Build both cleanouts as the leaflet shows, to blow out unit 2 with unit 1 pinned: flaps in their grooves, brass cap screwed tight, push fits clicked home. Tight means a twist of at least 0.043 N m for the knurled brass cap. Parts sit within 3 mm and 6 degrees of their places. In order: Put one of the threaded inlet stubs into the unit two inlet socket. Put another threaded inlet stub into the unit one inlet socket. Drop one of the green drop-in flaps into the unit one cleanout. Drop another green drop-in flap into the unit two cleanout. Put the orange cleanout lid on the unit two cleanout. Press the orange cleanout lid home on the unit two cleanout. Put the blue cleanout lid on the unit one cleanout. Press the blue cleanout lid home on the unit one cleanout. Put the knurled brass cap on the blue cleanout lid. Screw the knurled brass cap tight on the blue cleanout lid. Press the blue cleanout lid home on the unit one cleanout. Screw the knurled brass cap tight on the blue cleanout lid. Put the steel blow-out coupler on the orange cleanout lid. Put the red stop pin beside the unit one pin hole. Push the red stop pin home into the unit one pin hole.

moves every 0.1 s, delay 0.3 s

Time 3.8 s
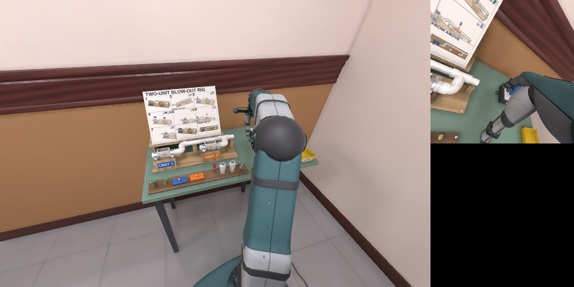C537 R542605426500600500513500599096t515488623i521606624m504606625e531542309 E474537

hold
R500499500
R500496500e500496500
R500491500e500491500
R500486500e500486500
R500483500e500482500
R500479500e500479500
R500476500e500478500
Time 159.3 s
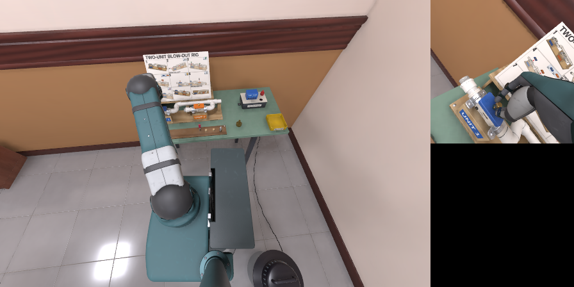C558 R406686440500600500466500594003t507533624i523556625m506545570e443580349 E410558

Rt499504500i501496500
Rt504506500i498493499
Rt509510499i495490497
Rt510511498i494489496
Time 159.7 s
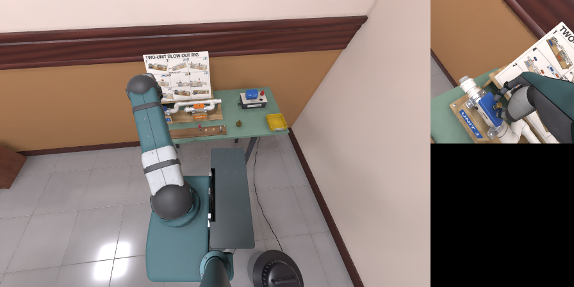C558 R406686440500600500466500594003t503533624i527556625m506545570e443580349 E410558

Rt510506499i496493498
Ri497494498
hold
hold
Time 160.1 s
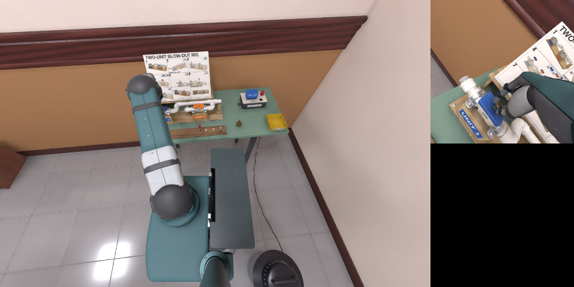C558 R406686440500600500466500594000t506537624i524551625m506545570e443580349 E410558

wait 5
Rt505508498
Rt500502499i501500499
Rt497497500i504504500
Rt498496500i503505500
Rt502495500i499506500
Rt506495500i494505500
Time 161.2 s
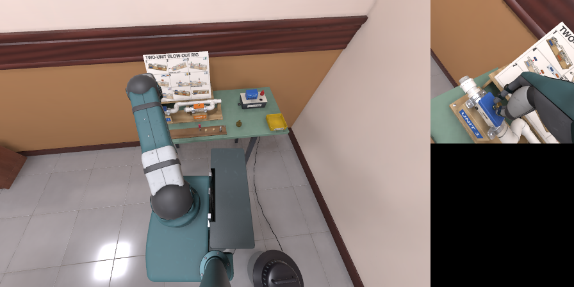C558 R406686440500600500466500594000t507536624i523552625m506545570e443580348 E410558

Rt509496500i491504500
Rt499500500i501500500
Rt500501500i501501500m500499502
Rt503501500i497503500m500499504
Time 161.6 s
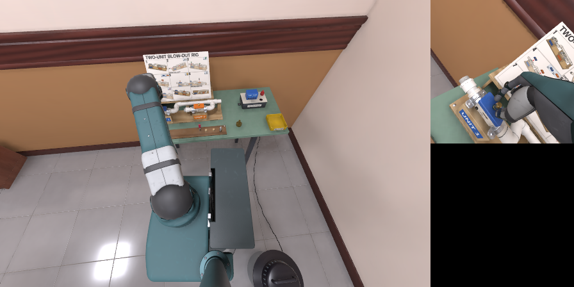C558 R406686440500600500466500594005t508531624i523559625m506545570e443580349 E410558

Rt506500500
Rt504506500i495498500
Rt502505500
Rt500503500i499496500
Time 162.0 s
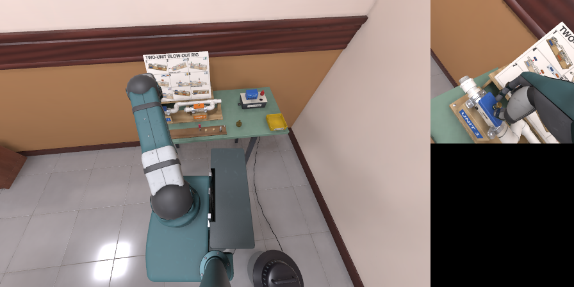C558 R406686440500600500466500594007t511531624i521561625m506544572e443580349 E410558

Rt500499500i500495500
Ri501495500
Rt501502500i501497500
Rt501508498i500497498
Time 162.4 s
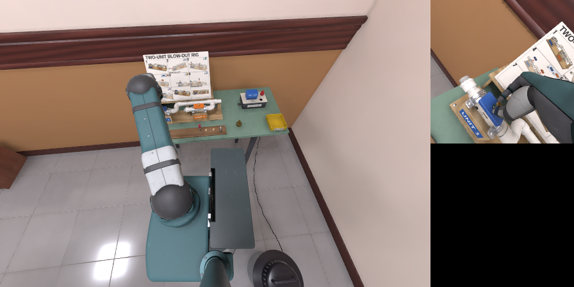C558 R406686440500600500466500594004t515533625i516559625m506544574e443580349 E410558

Rt502512497i501494497m500500497
Rt501513496i501491496
Rm500500497
Rm500500497
